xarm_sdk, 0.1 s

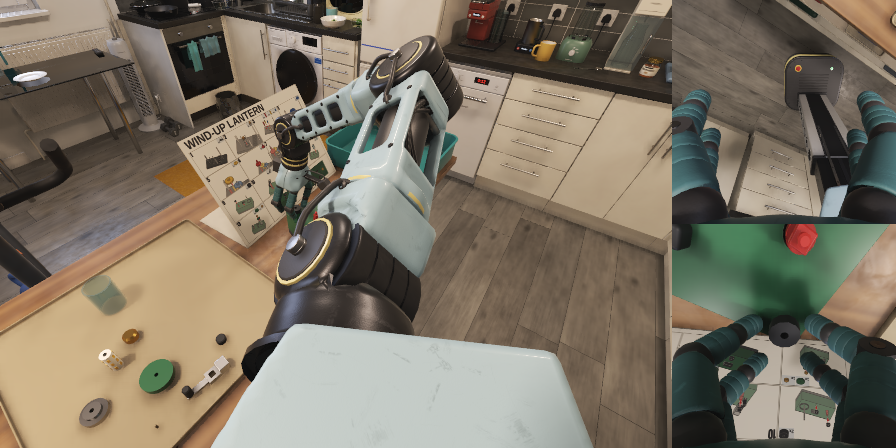R 245 -675 99, 14 -5 -99, 33 94 0, 32, tips 19 -24 131, 19 24 131, -19 22 131, -19 -23 131. L 328 227 344, 0 0 -100, 0 -100 0, 112, tips 19 66 131, 19 -66 131, -19 -66 131, -19 66 131. Base. Head -83 44. Camera 61 -83 623, 9 -71 -69, -99 -12 0
right.set_servo_cartesian([244.9, -675.4, 99.1, 179.9, 8.4, 160.9])
right.set_gripper_position(246)
right.move_thumb(18.8, -24.3, 131.1)
right.move_index(18.6, 24.2, 131.2)
right.move_middle(-18.6, 22.5, 131.2)
right.move_ring(-18.6, -22.6, 131.1)
left.set_servo_cartesian([328.5, 226.5, 344.4, 180.0, 0.1, 0.1])
left.set_gripper_position(850)
left.move_thumb(18.6, 66.1, 131.0)
left.move_index(18.6, -66.1, 131.0)
left.move_middle(-18.6, -66.1, 131.0)
left.move_ring(-18.6, 66.1, 131.0)
base.move(0.0, 0.0, 0.0)
head.move(-83.1, 43.9)

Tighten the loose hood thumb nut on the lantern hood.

right.set_servo_cartesian([246.3, -668.4, 99.0, 179.7, 8.8, 200.3])
right.set_gripper_position(244)
right.move_thumb(18.8, -24.4, 131.1)
right.move_index(18.6, 23.9, 131.5)
right.move_middle(-18.6, 23.1, 131.4)
right.move_ring(-18.6, -23.3, 131.3)
left.set_servo_cartesian([328.7, 226.1, 344.4, 180.0, 0.0, 0.1])
head.move(-82.9, 43.9)
